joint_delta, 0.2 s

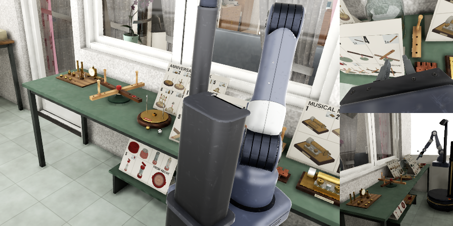R joints -34 27 118 -3 -2 3, 426 249 944, 50 34 -80, 57 -82 0, 36. Torso joints 518. Base. Camera -614 -386 1529, 58 69 -44, 78 -62 6

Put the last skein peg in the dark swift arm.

R500500500501500499500 B513461500
